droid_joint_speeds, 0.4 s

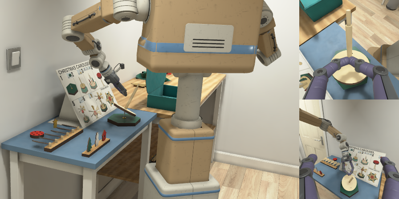R joints 31 38 -14 104 -65 26 139, 399 -113 1252, 12 99 -7, 99 -12 -2, 126, tips 0 -74 146, 0 74 147. L joints 64 38 -96 77 -32 12 138, 438 151 946, 14 -63 -76, -98 -22 0, 0, tips 0 6 142, 0 -5 143. Torso joints 680. Base. Camera -1459 659 1467, 91 -31 -27, -30 -95 7

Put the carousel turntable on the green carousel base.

[-0.01, 0.00, 0.01, 0.01, 0.00, 0.00, 0.00, 0.00, 0.000, 0.000, 0.000, 0.000, 0.000, 0.000, -0.07, -0.06, -0.01, -0.13, 0.05, 0.03, -0.06, 1.00, 0.000, 0.051, 0.037, 0.000, -0.072, 0.056, 0.000, 0.000, 0.000, 0.000]
